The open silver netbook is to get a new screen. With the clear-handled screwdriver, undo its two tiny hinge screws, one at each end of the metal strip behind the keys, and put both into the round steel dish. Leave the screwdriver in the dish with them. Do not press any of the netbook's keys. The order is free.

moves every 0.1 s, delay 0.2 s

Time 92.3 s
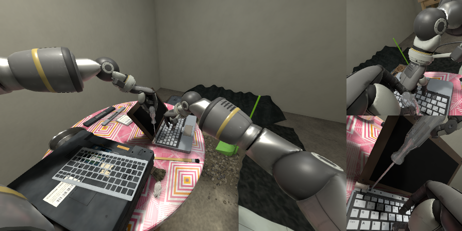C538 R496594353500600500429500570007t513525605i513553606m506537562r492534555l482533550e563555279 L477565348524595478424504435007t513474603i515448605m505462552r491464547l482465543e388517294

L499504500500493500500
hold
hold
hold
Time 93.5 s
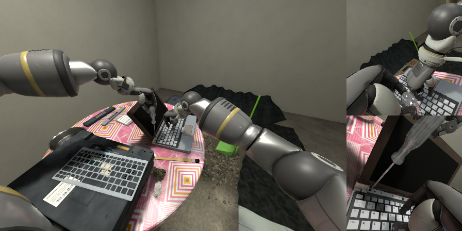C538 R496594353500600500429500570007t513525605i513553606m506537562r492534555l482533550e563555279 L477565348527595482435504424007t514475604i515448605m505462552r491464547l482465543e387517292

L500505500499497500500
L499505499499491501500
L499504499499485501500
L499504499499482500500
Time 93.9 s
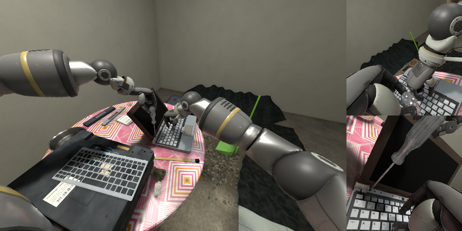C538 R496594353500600500429500570007t513525605i513553606m506537562r492534555l482533550e563555279 L477565348528594483438504422007t515475604i515448605m505462552r491464547l482465543e387517292

L499504499500481500500
L499505499500481500500
L499505499499481500500
L499504499499481501500
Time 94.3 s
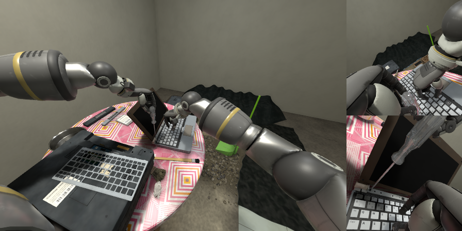C538 R496594353500600500429500570007t513525605i513553606m506537562r492534555l482533550e563555279 L477565348531594491460504408007t515475604i515448605m505462552r491464547l482465543e386517291

L499504499500482501500
L500504499500489500500
hold
L499504500
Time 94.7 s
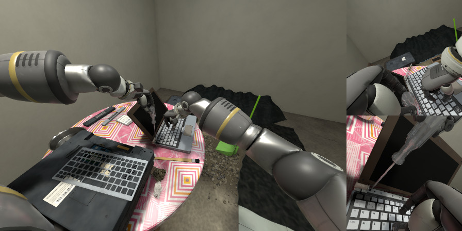C538 R496594353500600500429500570007t513525605i513553606m506537562r492534555l482533550e563555279 L477565348533595499484504401007t515475604i515448605m505462552r491464547l482465543e387516292

hold
hold
hold
hold
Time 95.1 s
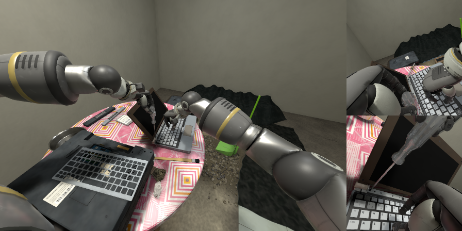C538 R496594353500600500429500570007t513525605i513553606m506537562r492534555l482533550e563555279 L477565348533594499485504401007t515475604i515448605m505462552r491464547l482465543e387516292

hold
hold
L500504500499499501500
L499504500499497501500
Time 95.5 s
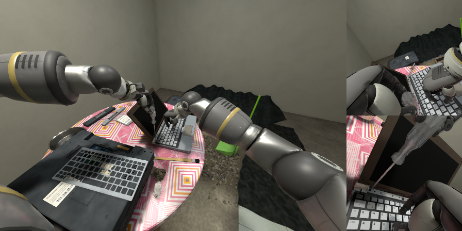C538 R496594353500600500429500570007t513525605i513553606m506537562r492534555l482533550e563555279 L477565348533594499485504401007t515475604i515448605m505462552r491464547l482465543e387516292

L499505500499490501500
L499505499499483500500
L500504498499481500500
L500504499500480500500
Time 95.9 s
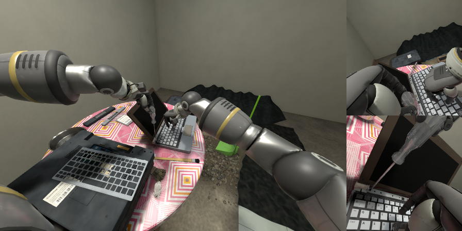C538 R496594353500600500429500570007t513525605i513553606m506537562r492534555l482533550e563555279 L477565348532595502495504400007t515475604i515448605m505462552r491464547l482465543e389514294

L500505499500480501500
L500505499499480501500
L500504499499480500500
L500505499499480500500
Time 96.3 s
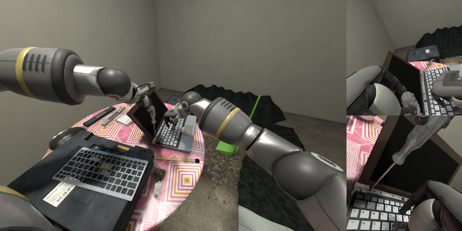C538 R496594353500600500429500570007t513525605i513553606m506537562r492534555l482533550e563555279 L477565348530595511523504403007t515475604i515448605m505462552r491464547l482465543e395509299

L500505498500480501500
L500505498500479501500
L500504499499479500500
L500504499499480500500
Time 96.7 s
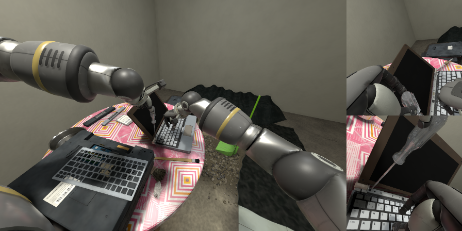C538 R496594353500600500429500570007t513525605i513553606m506537562r492534555l482533550e563555279 L477565348526595520550504414007t515475604i515448605m505462552r491464547l482465543e403504304

L500505499499480501500t507484495i502518493
L501504499499480501500
L501504499499480500500
L500504499500480500500i499519492
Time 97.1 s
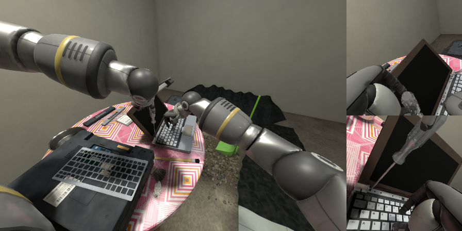C538 R496594353500600500429500570007t513525605i513553606m506537562r492534555l482533550e563555279 L477565347519595526574504432007t515475604i516448606m505462552r491464547l482465543e413500309

L500505499500480501500
L501504500499480501500
L501504500499480500500i503517494
L500505500499482500500
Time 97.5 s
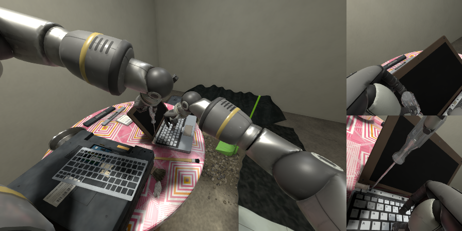C538 R496594354500600500429500570007t513525605i513553606m506537562r492534555l482533550e563555279 L477565347510595531590504456007t515475604i513449605m505462552r491464547l482465543e422498313

L500505499499489501500
hold
L499504500500498500500t506484495i501518493
hold
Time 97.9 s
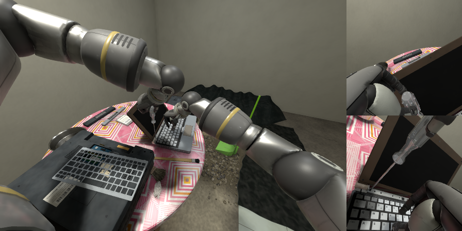C538 R496594353500600500429500570007t513525605i513553606m506537562r492534555l482533550e563555279 L477565347504595532597505475007t515475604i515449606m505462552r491464547l482465543e427498314

hold
hold
hold
hold
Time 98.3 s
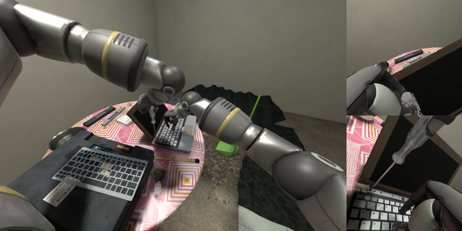C538 R496594353500600500429500570007t513525605i513553606m506537562r492534555l482533550e563555279 L477565347504594533597505476007t515475604i513449605m505462552r491464547l482465543e427498314

hold
hold
hold
hold
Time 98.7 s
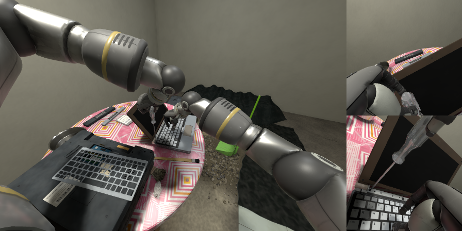C538 R496594353500600500429500570007t513525605i513553606m506537562r492534555l482533550e563555279 L477565347504594533597505476007t515475604i513449605m505462552r491464547l482465543e427498314

hold
L500504501
L500503501499500500500
L500503501499505500500
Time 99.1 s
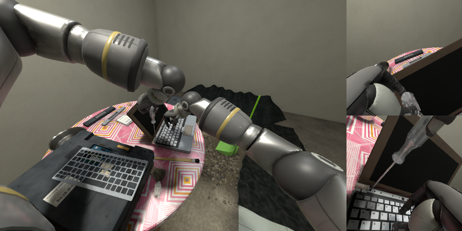C538 R496594353500600500429500570007t513525605i513553606m506537562r492534555l482533550e563555279 L477565347504594533597505476007t515475604i513449605m505462552r491464547l482465543e427498314

L499503500499513499500
L498502500499518499500
L498502501499519500500t505483495
L499502501500518500500
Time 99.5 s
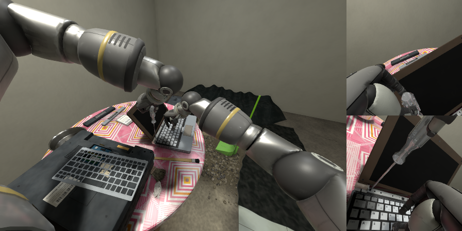C538 R496594353500600500429500570007t513525605i513553606m506537562r492534555l482533550e563555279 L477565347509595531593504463007t515475604i513449605m505462552r491464547l482465543e422498312

L499502500500518500500
L499502500500519500500
L499502501499519500500
L499503501499519500500
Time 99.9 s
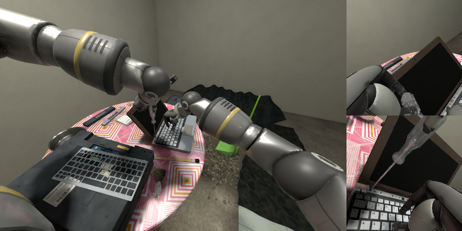C538 R496594353500600500429500570007t513525605i513553606m506537562r492534555l482533550e563555279 L477565347517595527579504438007t514476604i513449605m505462552r491464547l482465543e413499309

L499502501500519500500
L499502501500519500500
L500502501500519500500
L500502500500519499500t501483494i503516493
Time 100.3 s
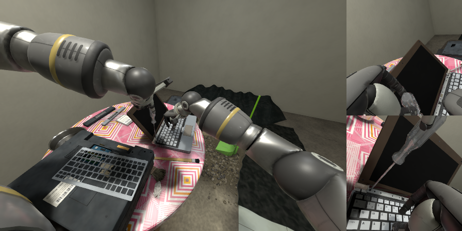C538 R496594353500600500429500570007t513525605i513553606m506537562r492534555l482533550e563555279 L477565348524595521557504418007t515476604i513449605m505462552r491464547l482465543e404502304

L500502500499519499500t498483495i503516494
L499501501499519500500
L499501501500519500500
L500501501500519499500
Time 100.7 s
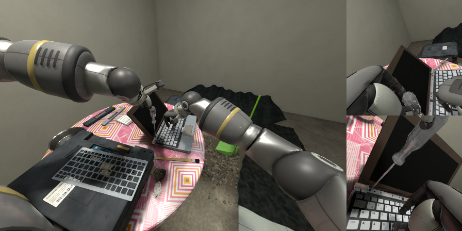C538 R496594353500600500429500570007t513525605i513553606m506537562r492534555l482533550e563555279 L477565348529595513531503405007t519476604i513450605m505462552r491464547l482465543e395507298

L500502501500519499500t497483494i502517493
L500502501500519500500
L500501501499519500500
L500501501499519500500
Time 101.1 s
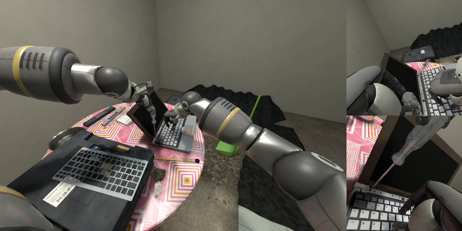C538 R496594353500600500429500570007t513525605i513553606m506537562r492534555l482533550e563555279 L477565348532595504502504400007t517475605i513449605m505462552r491464547l482465543e389512293

L500502501500519500500
L500501501500518500500
L500501501499518500500
L501502501499519500500
